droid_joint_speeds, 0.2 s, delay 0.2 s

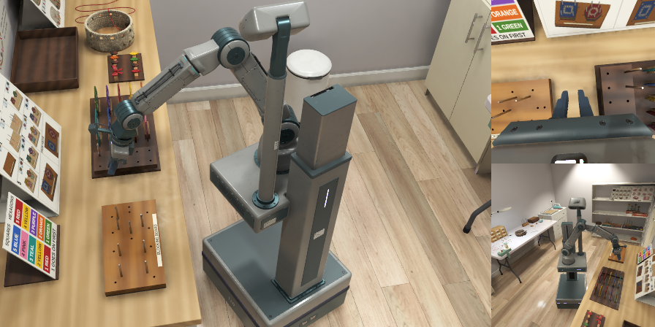R joints -68 23 12 98 -13 40 20, 199 559 116, 13 31 -94, 92 -40 0, 18. Torso joints 389. Base. Camera -1066 977 1458, 56 -42 -71, -56 -82 4

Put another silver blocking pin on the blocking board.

[0.61, 0.01, 0.07, -0.02, 0.24, -0.01, -0.71, 0.83, 0.000, 0.000, 0.000, 0.00]
